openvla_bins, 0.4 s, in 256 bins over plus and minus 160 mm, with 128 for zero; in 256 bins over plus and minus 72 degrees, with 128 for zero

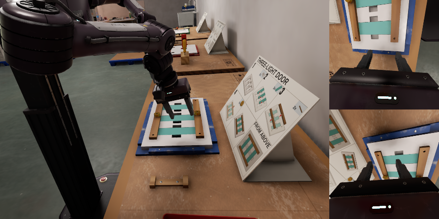R 57 13 713, 36 74 56, -92 19 35, 60. L -17 -154 1043, 33 91 26, -92 24 32, 59. Base. Camera 489, -9 -88 -46

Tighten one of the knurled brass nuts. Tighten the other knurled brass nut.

128 129 126 128 127 127 139 129 126 131 127 127 127 138 128 128 128
